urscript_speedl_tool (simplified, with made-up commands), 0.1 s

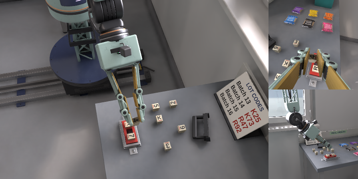R 6 734 392, 25 67 -70, -95 1 -32, 23. Camera 836, 1 83 56, 100 -1 0

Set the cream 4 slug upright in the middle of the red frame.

speedl(in_tool([-0.035, 0.052, 0.051, -0.21, -0.04, 0.21]), a=5)
rq_move(230)
